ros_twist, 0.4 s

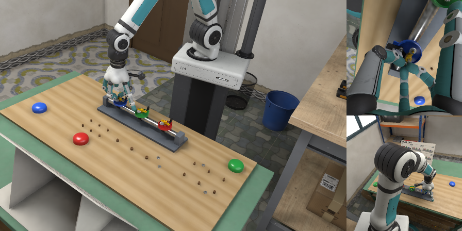R 420 -245 85, 0 0 -100, 74 -67 0, 7, tips 0 -11 133, 102 -33 139, 7 9 133, -7 9 133, -94 -30 143. Base. Camera 1397 268 812, -78 -21 -58, -34 93 12

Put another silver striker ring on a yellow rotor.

twist: {linear: {x: 0.000, y: 0.000, z: 0.000}, angular: {x: 0.00, y: 0.00, z: 0.00}}
gripper: {position: 0.008}
thumb: {thumb_x: 0.000, thumb_y: -0.009, thumb_z: 0.005}
index: {index_x: 0.000, index_y: 0.000, index_z: 0.000}
middle: {middle_x: 0.005, middle_y: 0.010, middle_z: 0.006}
ring: {ring_x: -0.010, ring_y: 0.009, ring_z: 0.006}
little: {little_x: 0.000, little_y: 0.000, little_z: 0.000}
cmd_vel: {linear: {x: 0.000, y: 0.000}, angular: {z: 0.000}}
